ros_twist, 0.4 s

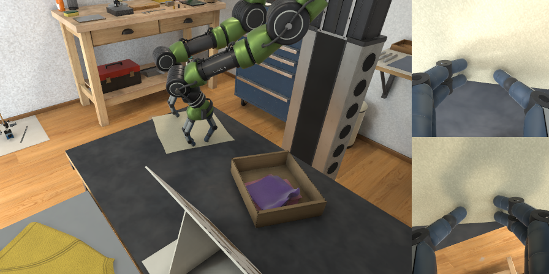R 373 -280 19, 4 0 -100, 98 -19 4, 35, tips 0 -27 145, 12 25 147, -12 25 146. L 411 -80 18, 4 2 -100, -98 19 -3, 34, tips 0 26 145, 12 -25 146, -12 -26 146. Base. Camera 826 645 617, -43 -70 -58, -86 51 1

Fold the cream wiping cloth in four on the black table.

right_twist: {linear: {x: 0.000, y: 0.000, z: -0.002}, angular: {x: 0.00, y: 0.00, z: 0.00}}
right_gripper: {position: 0.037}
right_thumb: {thumb_x: 0.000, thumb_y: -0.004, thumb_z: 0.000}
right_index: {index_x: 0.000, index_y: 0.005, index_z: -0.002}
right_middle: {middle_x: 0.000, middle_y: 0.005, middle_z: 0.000}
left_twist: {linear: {x: -0.001, y: 0.001, z: 0.000}, angular: {x: 0.00, y: 0.00, z: 0.00}}
left_gripper: {position: 0.037}
left_thumb: {thumb_x: 0.000, thumb_y: 0.005, thumb_z: 0.000}
left_index: {index_x: 0.000, index_y: -0.005, index_z: 0.000}
left_middle: {middle_x: 0.000, middle_y: -0.004, middle_z: 0.000}
cmd_vel: {linear: {x: 0.000, y: 0.000}, angular: {z: 0.000}}
